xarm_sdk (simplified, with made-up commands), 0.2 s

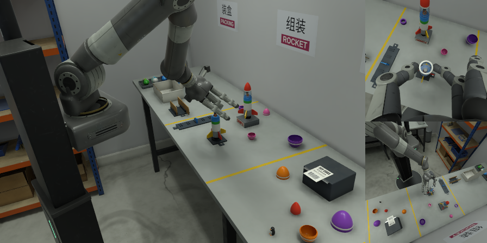R 585 -9 177, 63 -5 -78, -4 -100 3, 32, tips 0 -30 176, 30 109 170, 0 25 178, -30 101 173. Camera -237 -929 742, 51 73 -46, 78 -61 -10
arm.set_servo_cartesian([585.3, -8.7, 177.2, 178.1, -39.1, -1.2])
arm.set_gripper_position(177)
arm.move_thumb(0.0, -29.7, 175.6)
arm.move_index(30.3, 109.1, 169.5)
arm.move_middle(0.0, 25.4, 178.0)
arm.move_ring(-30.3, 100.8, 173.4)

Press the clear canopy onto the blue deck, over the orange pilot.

arm.set_servo_cartesian([585.1, -9.8, 172.2, 178.1, -39.1, -1.1])
arm.set_gripper_position(94)
arm.move_thumb(0.0, -25.5, 174.6)
arm.move_index(30.3, 111.1, 168.1)
arm.move_middle(0.0, 18.4, 176.0)
arm.move_ring(-30.3, 100.5, 173.6)
